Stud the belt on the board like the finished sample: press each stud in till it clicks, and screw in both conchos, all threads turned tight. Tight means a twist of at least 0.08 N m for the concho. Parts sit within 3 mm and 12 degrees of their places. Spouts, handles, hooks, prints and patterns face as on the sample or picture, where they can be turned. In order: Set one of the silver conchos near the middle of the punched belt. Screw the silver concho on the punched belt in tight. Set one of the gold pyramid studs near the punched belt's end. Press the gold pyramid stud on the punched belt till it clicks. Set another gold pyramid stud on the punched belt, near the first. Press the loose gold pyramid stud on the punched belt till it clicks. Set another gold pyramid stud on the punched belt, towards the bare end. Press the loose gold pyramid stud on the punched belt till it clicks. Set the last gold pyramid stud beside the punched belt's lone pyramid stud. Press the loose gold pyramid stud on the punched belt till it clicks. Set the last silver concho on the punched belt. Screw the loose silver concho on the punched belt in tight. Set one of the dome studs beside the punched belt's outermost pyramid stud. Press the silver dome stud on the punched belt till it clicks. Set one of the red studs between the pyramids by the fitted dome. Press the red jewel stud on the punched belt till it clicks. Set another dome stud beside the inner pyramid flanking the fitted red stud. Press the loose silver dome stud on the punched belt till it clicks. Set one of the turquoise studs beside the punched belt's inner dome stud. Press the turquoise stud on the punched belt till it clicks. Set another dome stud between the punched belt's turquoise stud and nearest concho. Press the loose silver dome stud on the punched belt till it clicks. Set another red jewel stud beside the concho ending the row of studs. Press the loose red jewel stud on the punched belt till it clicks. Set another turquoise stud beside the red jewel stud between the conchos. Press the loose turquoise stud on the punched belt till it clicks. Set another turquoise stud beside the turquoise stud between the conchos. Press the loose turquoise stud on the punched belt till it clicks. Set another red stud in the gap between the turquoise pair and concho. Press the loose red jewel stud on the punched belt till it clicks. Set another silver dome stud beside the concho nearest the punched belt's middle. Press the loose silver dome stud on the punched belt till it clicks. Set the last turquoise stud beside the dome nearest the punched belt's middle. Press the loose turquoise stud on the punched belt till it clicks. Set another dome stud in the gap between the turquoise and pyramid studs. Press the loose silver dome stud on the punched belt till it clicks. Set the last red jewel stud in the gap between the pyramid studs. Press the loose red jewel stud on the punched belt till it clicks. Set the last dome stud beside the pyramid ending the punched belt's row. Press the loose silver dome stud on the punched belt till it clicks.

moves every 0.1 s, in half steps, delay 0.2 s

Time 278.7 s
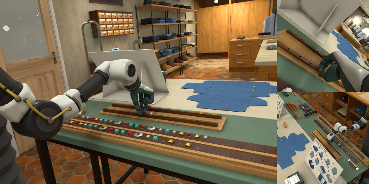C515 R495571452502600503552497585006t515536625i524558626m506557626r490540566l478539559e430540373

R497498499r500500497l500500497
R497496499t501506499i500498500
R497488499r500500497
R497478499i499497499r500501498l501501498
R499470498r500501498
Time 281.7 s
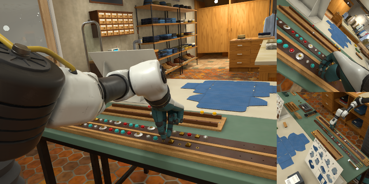C515 R511569391500600500548500588004t515537624i524557625m506556625r490542558l478541553e462507300

R500506500
R498502501
hold
hold
hold
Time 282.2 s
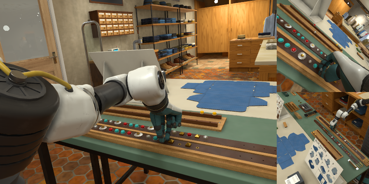C515 R510571391500600500547500588004t515537624i524557625m506555625r490543557l479542552e459512301

hold
hold
R499498503
hold
hold
hold
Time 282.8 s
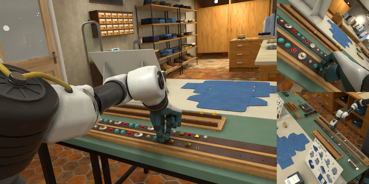C515 R510571392500600500548500588004t515537624i524557625m506555625r490543557l479542552e459512301

Rt500503499i500498499m500498499
R498496501t500499500i500499500m500499500
Rt500498500i500502500m500502500
R498494501t500496500i500505500m500505500
R499486503
R499478503t500506500i499495500m500496500r500497509l500497508
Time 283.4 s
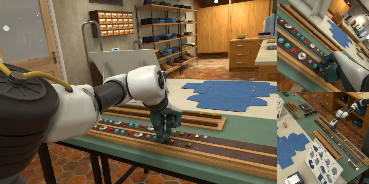C515 R510571392500600500547500588006t515536624i524558625m506555625r490543557l479542552e459512301

R497480504t500506500i499495500m500496500
R495488503t500506500i499495500m500495500
Rt500505500i500495500m500495500
R496498502i500495500
R498502501t500502500m500499500
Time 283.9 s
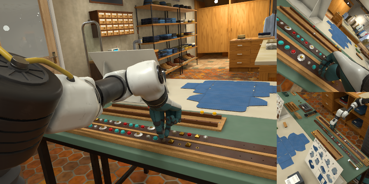C515 R510568392500600500548500588001t515539625i523556625m506555625r490540566l478539560e461508300

R498504501t501509497i499497498m500497498r500500499l501501499
R498508501t502517494i498494497m500493496r500500497l501500497
R498514501i498494497l501501497
R496520502t501506498i500498499m500497499r500500497
R495526498t501511495i499495498m499495498r500500497l501501497
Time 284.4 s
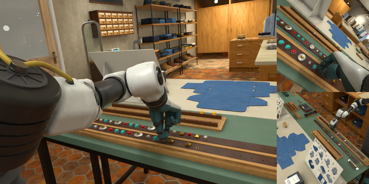C515 R510569392500600500547500588000t515544624i523552625m506551625r490540565l479539559e460510300

R495532498t502519492i498492497m499492497
R496538495i498492497r500500497l500500498
R495538494r500501497l500500498
R495538494l500500498
Rr500501498l500501498
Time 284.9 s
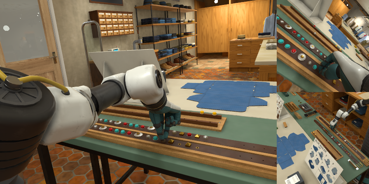C515 R510570392502600501547498588000t515543624i523551624m506549623r490540561l479540555e459513302

R496538495
hold
R496522495t502517493i499494498m499495499
R497494495t501508496i500499499m500501500r500500502l501499502
R495476509t500490500i501510500m500512502r500499506l500499504
R496468533t499485501i501512501m501514502l500499507
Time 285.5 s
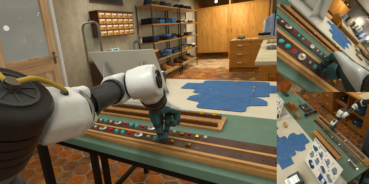C515 R510570392501600500547499588000t515544624i524551625m506549623r490541558l478541552e459513302

R492468562502502499500m500512502
R491478584i499505501r500500502l501499503
R490486600502502499500i499502500r500500502
R493494607r500500502
R494498609502502499500
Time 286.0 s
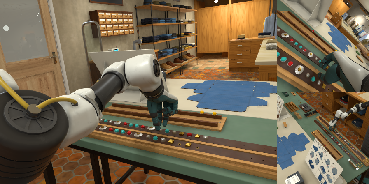C515 R509565404500600501548499588019t515530625i524564626m507564625r490540564l479539559e457522311

R495498606
R494496603501502497500
R494496603
R492496604501502497500
R493496605
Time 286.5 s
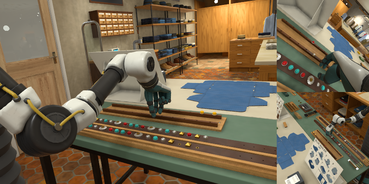C515 R508565430501600502550498587020t515530625i524564626m507565626r490540566l479539560e446538348

R494498603501502497500
R493502601
R494508594502502499500
R494510580504502498500
R495508555
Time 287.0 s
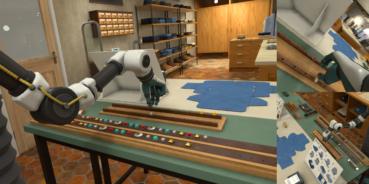C515 R507565456501600502550498586020t515530625i524564626m507565626r490540566l479539560e440534376

R495502527501502497500
hold
hold
hold
hold
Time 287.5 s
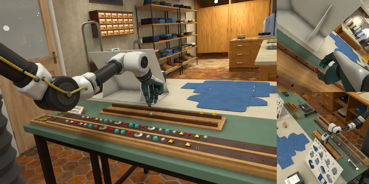C515 R506567466502600503552497586020t515530625i524564626m507565626r490540566l479539560e439528386

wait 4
R489502505
R478510510
R478514510
R489514505
R498508501
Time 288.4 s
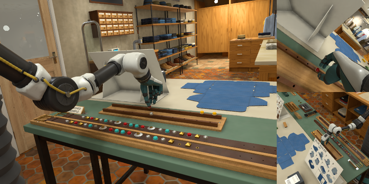C515 R505569467502600503551497586020t515530625i524564626m507565626r490540566l479539560e437529387

R499506498t500506500i500494500m500494500
R499502498
Rt500506500i500494500m500494500
Rt500506500i500494500m500494500
Rt500500499i500499499m500494499
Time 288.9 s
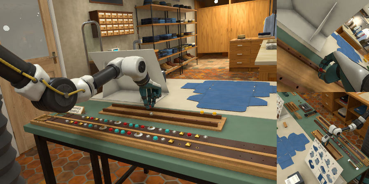C515 R504572467502600503552497586011t515534625i524560626m507560626r490540566l479539560e437529387

Rt501505498i499497498m500498498
Rt501510497i499496498m499498498r500500498l500500498
Rt501508498i499497499m499499499r500500497l501500497
Rt501506498r500500497
R497486499i499496499m500498499r500500497l501501498
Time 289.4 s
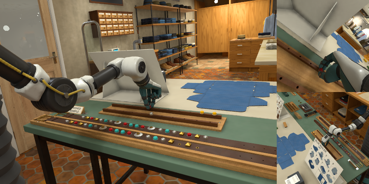C515 R504572467502600503552497586008t515535625i524558625m507558625r490540565l479539559e437529387

R497476499r500501498l500501498
R498468496
R500468491r500501498l500501498
R504472471t500506499
R510480447
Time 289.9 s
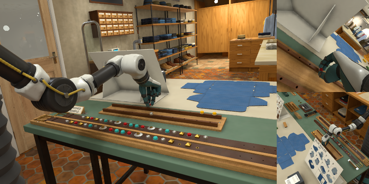C515 R504569467502600503552497586008t515535624i524558626m506558625r490540561l479540555e437529387

R516488417499498503500m500498499r499501499
R522490401t501506498m500497499
R524494391t501507498l500500499
R525496389498498501500i499495499r500501499
R524498391
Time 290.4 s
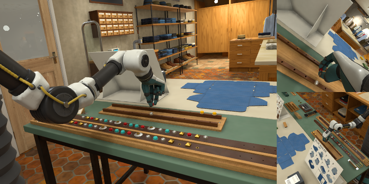C515 R507565453501600503551497586007t514536625i524558626m506558625r490541559l479541554e441534375

R524496391498498501500r500501499
R522498392l500501499
R524496391500498500500
R525496390500498500500
R525496389498498501500
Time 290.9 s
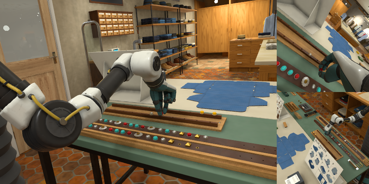C515 R514565426501600502550498587006t514536624i524557626m506557625r490542558l478541553e450536346

R524498391
R524500391498498501500
R521502404
R519506414498498501500
R512508437
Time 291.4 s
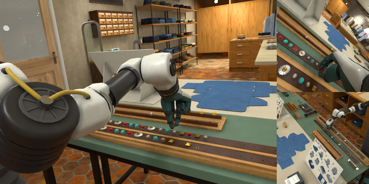C515 R520565399501600501549499587006t514536624i524557626m506557625r490543558l478542552e461518312

R510506455498498501500
R505502478
hold
hold
hold
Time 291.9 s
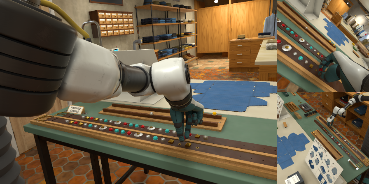C515 R524567384500600500547500588006t514536624i524557626m506557625r490543558l478542552e468495299

R487506506
R481514511
R481516511
R489512505
R496510502
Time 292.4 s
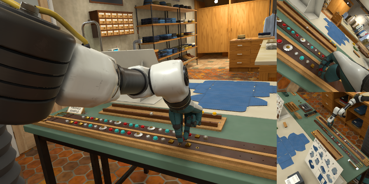C515 R522569384500600500547500588006t514536624i524557626m506557625r490543558l478542552e467499299

R498506501
R498502501
hold
hold
Rt500503499i500498499m500499499
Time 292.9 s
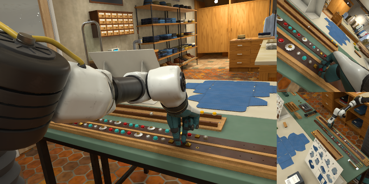C515 R521571385500600500547500588006t514536624i524557626m506557625r490543558l478542552e464504300

R498498501t501500500i500500501m500499500
R498496501t500498500i500502500m500502500
R498494501t500496500i499504500m500504500
R498486501t500494500i500507499m500506500r500500502l500500501
R498478501t501505500i500498499m500496500r500498508l501497507
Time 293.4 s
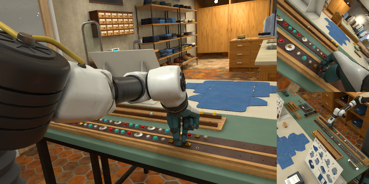C515 R521571385500600500547500588009t515535625i524559627m506558625r490543558l478542552e465503300

R496480502t501506500i500498499m500495500
R495488503t500506500i500499500m500495500l501499505
Rt500505500m500495500
R497498499t500505500i500501500m500495500
R498500501t500505500m500495500
